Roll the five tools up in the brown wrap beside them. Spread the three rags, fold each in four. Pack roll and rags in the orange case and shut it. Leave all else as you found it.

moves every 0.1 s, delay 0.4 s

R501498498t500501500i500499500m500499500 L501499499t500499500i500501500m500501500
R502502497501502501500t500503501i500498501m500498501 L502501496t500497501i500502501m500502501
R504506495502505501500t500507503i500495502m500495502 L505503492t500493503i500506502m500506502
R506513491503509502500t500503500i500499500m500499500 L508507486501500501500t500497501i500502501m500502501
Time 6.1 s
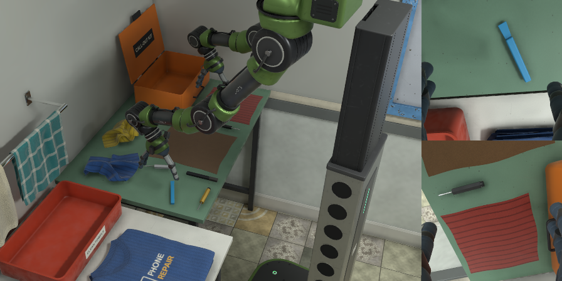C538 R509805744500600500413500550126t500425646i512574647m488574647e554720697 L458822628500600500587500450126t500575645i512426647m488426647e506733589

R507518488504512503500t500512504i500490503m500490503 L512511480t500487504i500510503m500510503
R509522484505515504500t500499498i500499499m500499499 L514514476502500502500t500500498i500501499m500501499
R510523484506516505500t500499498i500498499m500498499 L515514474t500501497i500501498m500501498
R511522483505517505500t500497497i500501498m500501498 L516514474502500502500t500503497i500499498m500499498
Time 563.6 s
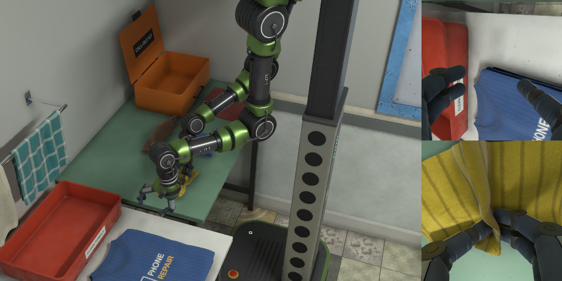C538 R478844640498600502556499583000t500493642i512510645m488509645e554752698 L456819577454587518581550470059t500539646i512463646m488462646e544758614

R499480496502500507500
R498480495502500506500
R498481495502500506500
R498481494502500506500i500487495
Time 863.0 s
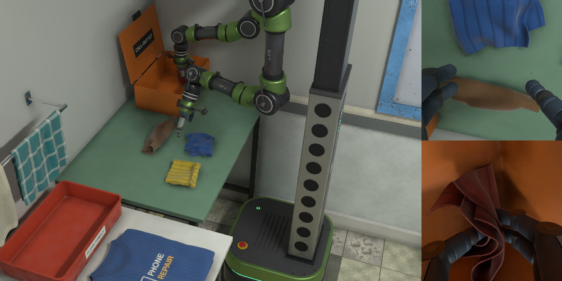C538 R479830819525584548538446575000t500492642i512509645m488510645e549745775 L478823699485597520466514407079t500549645i512452646m488453647e560758651

R498508489501496500500
R498508490501496500500
R498508490501497500500
R498507491501498500500
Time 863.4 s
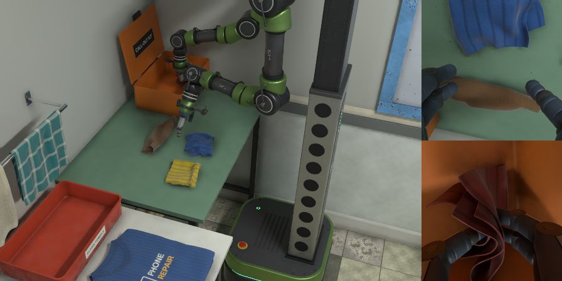C538 R478833814523583550534445576000t500492642i512509645m488510645e547745774 L478823699485597520466514407079t500549645i512452646m488453647e560758651

R498507491501498500500
R498506492
R498506492500498500500
R499505493
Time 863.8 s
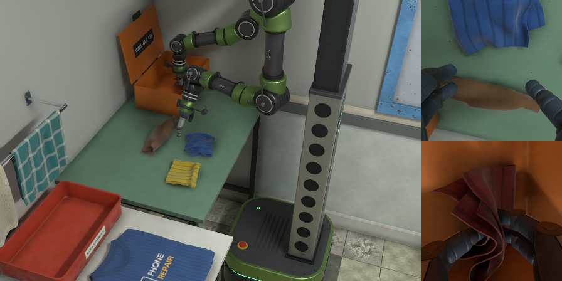C538 R477836811521583552531444577000t500492642i512509645m488510645e546744772 L478823699485597520466514407079t500549645i512452646m488453647e560758651

R499503495500499500500
hold
hold
hold
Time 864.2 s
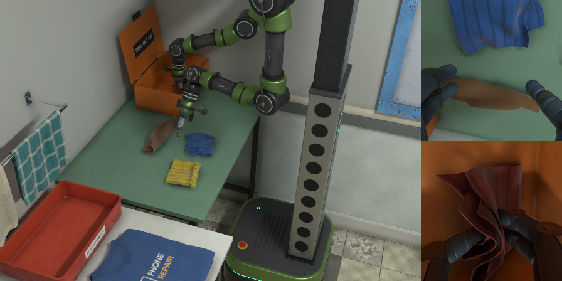C538 R476839808520582553529443577000t500492642i512509645m488510645e544743772 L478823699485597520466514407079t500549645i512452646m488453647e560758651

hold
Rt500508496i500493497m500492496
Rt500498501i500502500m500501500
Rt500491503i500507502m500506501
Rt500490503i500508502m500508502
Rt500492502
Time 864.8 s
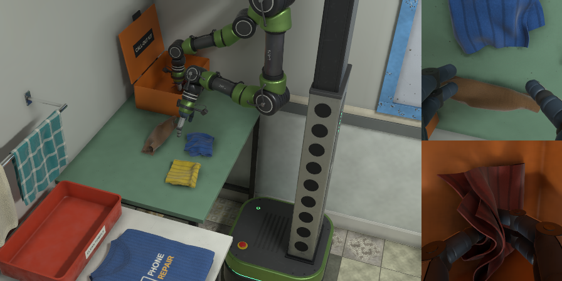C538 R475840807520582553528443577000t500492642i512509645m488510645e543743772 L478823699485597520466514407079t500549645i512452646m488453647e560758651

R501499499501500500500t500499501i500501501m500501501
R501498500t500506499i500495499m500495499
R502497500501500500500t500510497i500492498m500492498
R501496499502500499500t500503498i500498498m500498498
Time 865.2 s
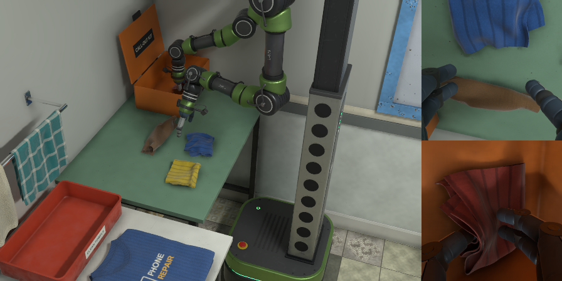C538 R475840807520582553528443577016t500483645i512516646m488516647e543743772 L478823699485597520466514407079t500549645i512452646m488453647e560758651

R501495498503500499500t500497500i500503500m500503500
R499495496503500499500t500483502i500516501m500515501
R499496494t500492502i500507502m500507502
R498496492502500500500t500488501i500512501m500511501
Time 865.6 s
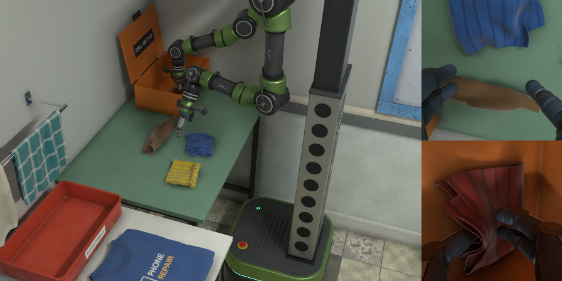C538 R475839807520582554528442577005t500489644i512511645m488511646e543743771 L478823699485597520466514407079t500549645i512452646m488453647e560758651

R498495491t500495500i500504500m500505500
R498494491t500488500i500512500m500512500
R499493492500500500500t500497500i500503500m500503500
R498492493499500500500t500491500i500510500m500509500
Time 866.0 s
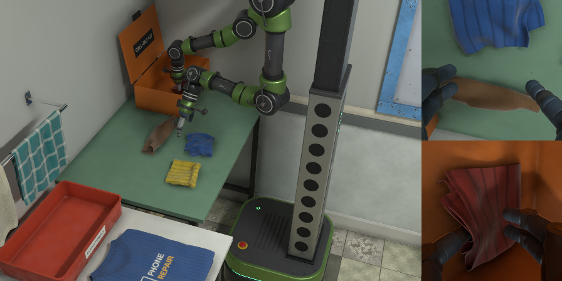C538 R475838806521580557528440575026t500478645i512521647m488521647e543743770 L478823699485597520466514407079t500549645i512452646m488453647e560758651

R499492493t500496500i500504500m500504500
R499493495t500492500i500509500m500509500
R499494496499500500500i500506500
R500492497
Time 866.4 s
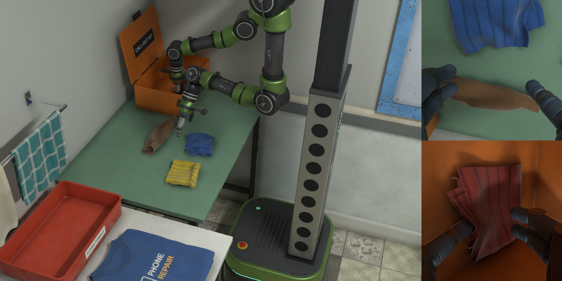C538 R474836803521579557527439574045t500468645i512530647m488530647e544744768 L478823699485597520466514407079t500549645i512452646m488453647e560758651

R500487498499500501500
R501480498498500501500
R501474498498500501500
R501470498498500501500
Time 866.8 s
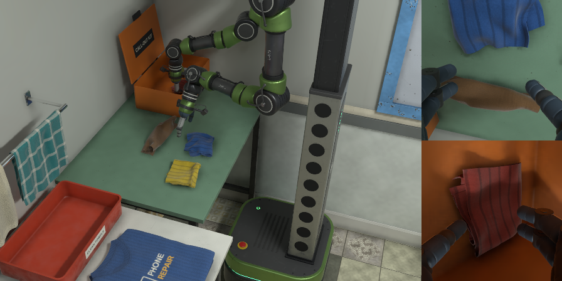C538 R473834801521580556527440575060t500461645i512538647m488538647e544744768 L478823699485597520466514407079t500549645i512452646m488453647e560758651

R501469498
R501469499
R502469499
R503470499
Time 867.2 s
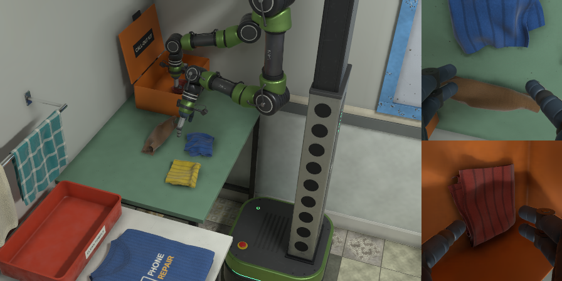C538 R473827800520581555528442576061t500460645i512539647m488539647e548746767 L478823699485597520466514407079t500549645i512452646m488453647e560758651

R502470499
R502474499
R502480499
R502488500
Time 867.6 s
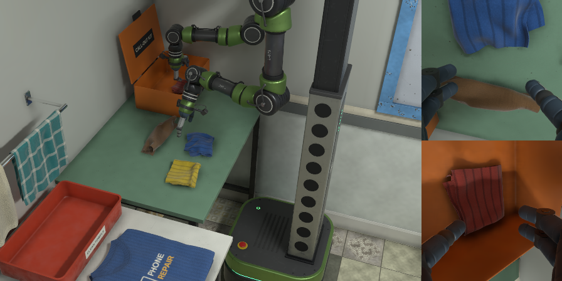C538 R473816800519582554528443577061t500460645i512539647m488539647e551748767 L478823699485597520466514407079t500549645i512452646m488453647e560758651

hold
hold
hold
R506495498500496501500t500501500i500499500m500499500 L502502498501500498500t500499500i500501500m500501500
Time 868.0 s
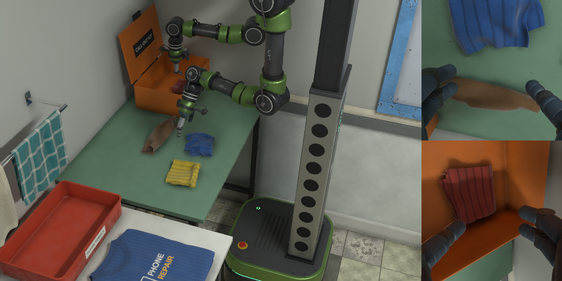C538 R473807800519582554528442577061t500460645i512539647m488539647e553749766 L478823699485597520466514407079t500549645i512452646m488453647e560758651

R512491497499492503500 L502505496502500496500t500497500i500504500m500503500
R518488495499489504500 L503508493503499494500t500494500i500505500m500504500
R520487495500487505500 L503511491503499492500t500497500m500503500
R521488495500486504500 L503513489504499491500t500496500i500503500m500503500
R521490494500485503500 L503513489504500491500t500490499i500509500m500508499
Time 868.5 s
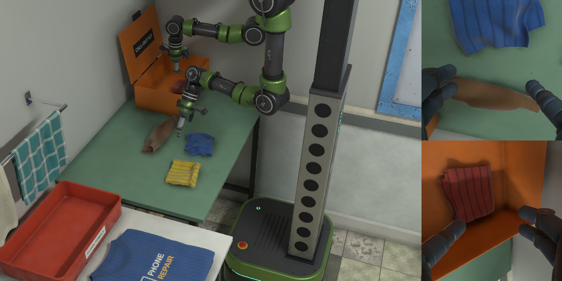C538 R474807800519582554528442577061t500461645i512539647m488539647e553749766 L478823699486597520466515407079t500549645i512452646m488453647e560758651

R522494494500484501500 L503514489504500491500t500498500i500501500m500501500
R523498493500483500500 L503514490504499491500t500492500i500507500m500506500
R524499492500483499500 L503515490504499492500t500499500i500503500m500503500
R525500491499482498500 L504514491504499493500t500495500i500504500m500504500
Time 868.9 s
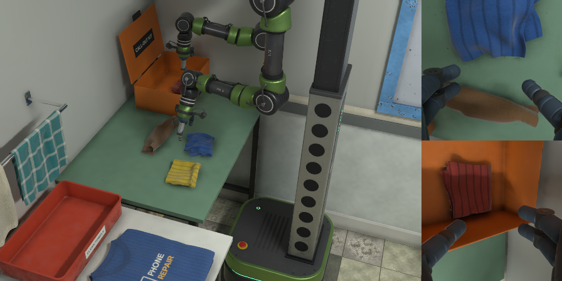C538 R480802798506583556519444581060t500461645i512538647m488538647e564753764 L479827696494597524469521407070t500544645i512457646m488456647e559758652

R526500490499482497500 L504515492504499495500t500499500i500503500m500503500
R528500490499481497500 L504515493504499497500t500495500i500504500m500504500
R528500490498481497500 L504516494504499498500t500488498i500509499m500509499
R528501490498481497500 L504516496503499499500t500499500i500501500m500501500
